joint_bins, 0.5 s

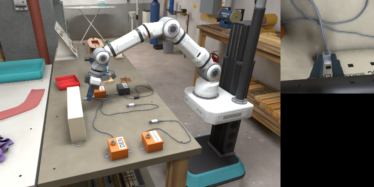R joints -3 42 71 -2 47 6, 790 39 890, 36 0 -93, 3 100 1, 17. Torso joints 364. Base. Camera 859 1077 1414, -28 -85 -45, -95 32 0

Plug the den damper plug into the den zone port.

128 134 117 128 133 127 1 128 128 128 128
